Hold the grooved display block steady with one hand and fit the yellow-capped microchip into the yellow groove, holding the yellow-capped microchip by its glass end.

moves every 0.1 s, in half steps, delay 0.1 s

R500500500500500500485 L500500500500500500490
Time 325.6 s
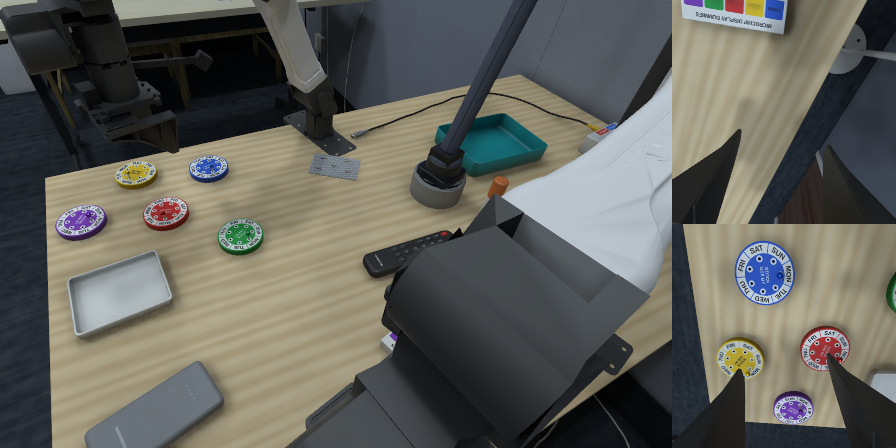C546 R432598390502600501562499422075 L525599275500600501563501422075

R497500497 L499500514500502500500
R493502495500500500484 L496502538498504501490
R485504489 L492502576498508504500
R479506482500500500484 L485498617497512508490
R472508480498500501500 L479496640495514510500
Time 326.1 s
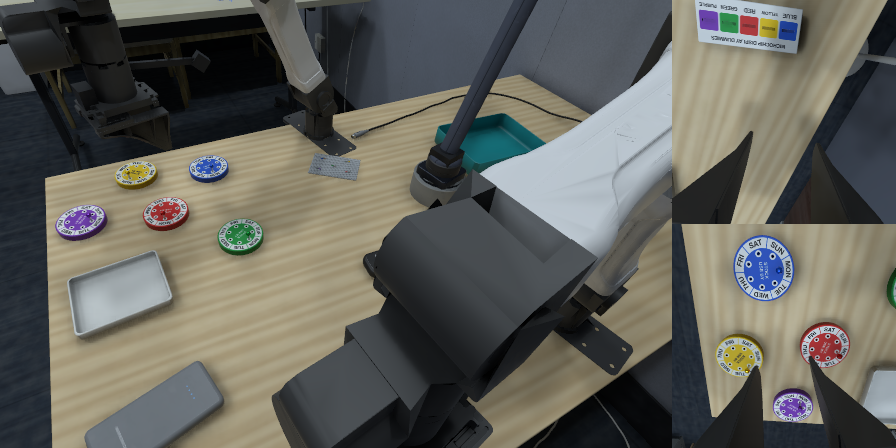C546 R430598388502600500562499421029 L524600289500600502559502419045

R473508478497500503485 L479500649495514512490
R474506480497500503500 L480504648496514511500
R473506478498500501486 L485504649498514510489
R470508478498500504500 L483502648497514508500
R470508478497500505500 L483502651497516508490
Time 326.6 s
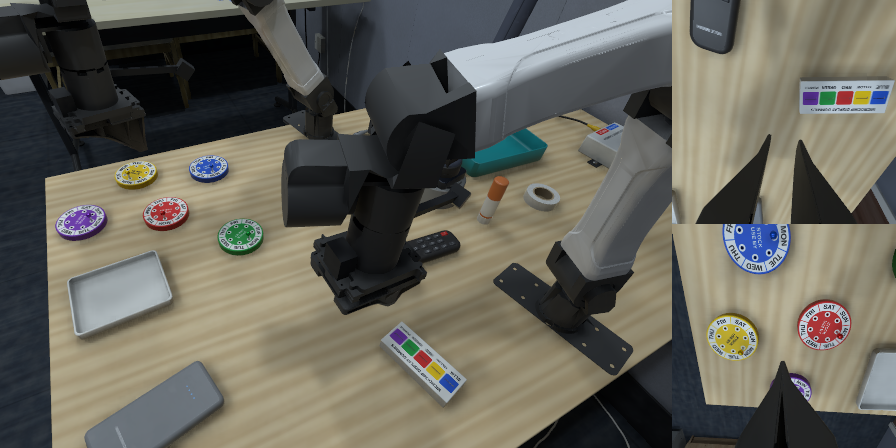C546 R424599383499600498562499422000 L519602325493600500547504412024

R473508481 L482502649498516510500
R472508480497500503500 L483504645498514510495
R477508483 L480506648497514508500
R485506489 L475506650497516508500
L474508653498516510500
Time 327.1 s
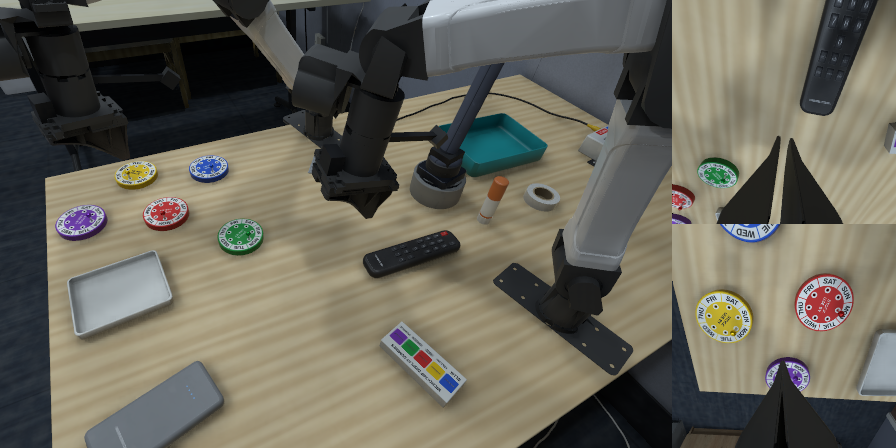C546 R419599379496600496562499422000 L516602361487599501534505406008

R494504500 L476510651499516511500
L476514654499516511500
L474516656499516508500
L479520646499514508500
L487526628498514507500
